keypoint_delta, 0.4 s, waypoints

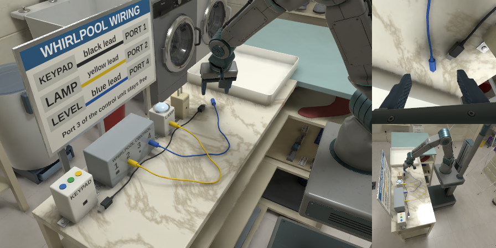R 98 584 970, -4 92 38, -99 1 -12, 69. Base. Camera 665, 0 60 80, 100 0 0

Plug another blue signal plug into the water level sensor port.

R502503504503499500502499504 B500500500
